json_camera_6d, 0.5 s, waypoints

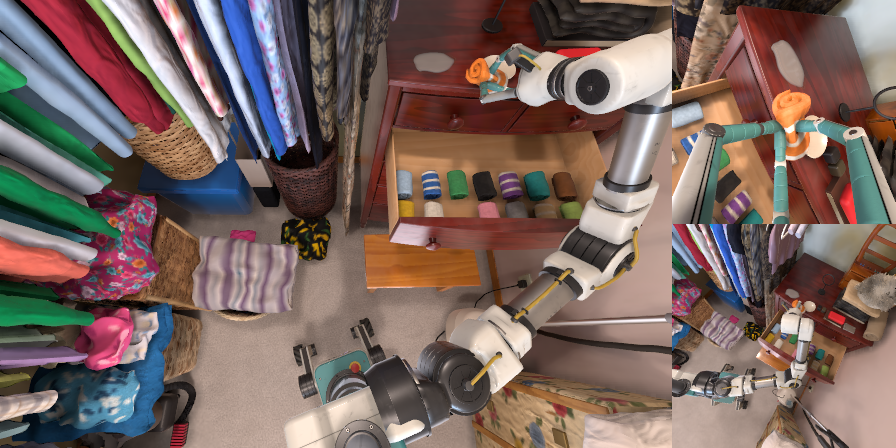R 342 -319 645, -12 -42 90, 81 -56 -16, 10, tips 0 -10 198, 12 14 200, -5 -3 196. Base. Camera 1670, 0 -36 -93
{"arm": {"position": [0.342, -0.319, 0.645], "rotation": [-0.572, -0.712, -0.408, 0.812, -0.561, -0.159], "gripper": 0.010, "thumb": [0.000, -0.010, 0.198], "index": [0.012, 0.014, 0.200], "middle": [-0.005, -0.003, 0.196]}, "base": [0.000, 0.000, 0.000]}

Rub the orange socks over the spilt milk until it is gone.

{"arm": {"position": [0.292, -0.393, 0.682], "rotation": [-0.598, -0.675, -0.432, 0.786, -0.599, -0.153], "gripper": 0.000, "thumb": [0.000, 0.002, 0.193], "index": [-0.008, -0.004, 0.191], "middle": [0.007, -0.004, 0.192]}, "base": [0.000, -0.001, 0.000]}
